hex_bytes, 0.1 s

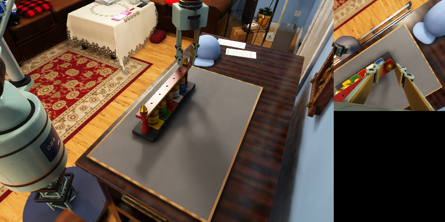R 90 543 862, 0 100 0, 94 0 33, 45. Camera 707, 0 71 70, 100 0 0

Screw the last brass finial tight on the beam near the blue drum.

8008007D3800800800BE7
